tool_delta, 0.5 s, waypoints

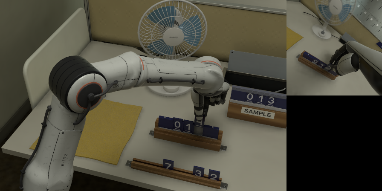R 187 912 1097, -1 100 2, 29 -1 96, 0, tips 21 56 176, 34 77 177, 8 77 177, -15 61 79, -31 60 72. Base. Camera 1046, 0 60 80, 100 1 0

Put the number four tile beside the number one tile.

R500499518t500513495i498493497m500494497r500500500l501499501 B500500500
